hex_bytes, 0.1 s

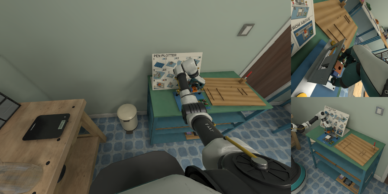R 372 537 538, 0 99 -15, 99 2 11, 36, tips 15 11 125, 15 82 126, 7 44 74, -10 41 62, -22 40 57. Base. Head -15 48. Camera 655, 0 76 65, 100 -1 0

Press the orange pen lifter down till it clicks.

81A8497BB8008837FE9DD800800800800800800800800800800800800800800800800800800800800
